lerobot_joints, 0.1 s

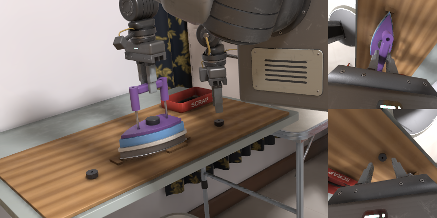R joints 106 21 -126 127 -56 -5 -29, 403 -176 853, 0 0 -100, -63 78 0, 52. L joints 111 2 -110 99 -67 18 -94, 481 21 955, 0 0 -100, 98 -20 0, 20. Torso joints 700. Base. Camera -222 796 1237, 62 -72 -31, -78 -62 -10
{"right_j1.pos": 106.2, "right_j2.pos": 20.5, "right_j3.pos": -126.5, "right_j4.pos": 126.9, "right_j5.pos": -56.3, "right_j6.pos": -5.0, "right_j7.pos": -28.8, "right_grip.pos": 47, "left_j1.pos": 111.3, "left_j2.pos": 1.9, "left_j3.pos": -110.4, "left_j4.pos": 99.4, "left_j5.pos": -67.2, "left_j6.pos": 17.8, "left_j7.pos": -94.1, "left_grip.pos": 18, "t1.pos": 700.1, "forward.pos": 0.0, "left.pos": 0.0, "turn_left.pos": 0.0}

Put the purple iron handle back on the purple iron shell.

{"right_j1.pos": 102.6, "right_j2.pos": 20.3, "right_j3.pos": -127.2, "right_j4.pos": 125.1, "right_j5.pos": -56.1, "right_j6.pos": -7.9, "right_j7.pos": -30.2, "right_grip.pos": 36, "left_j1.pos": 109.3, "left_j2.pos": 1.6, "left_j3.pos": -111.5, "left_j4.pos": 99.0, "left_j5.pos": -66.4, "left_j6.pos": 15.8, "left_j7.pos": -94.2, "left_grip.pos": 0, "t1.pos": 700.2, "forward.pos": -0.1, "left.pos": 0.0, "turn_left.pos": 0.0}
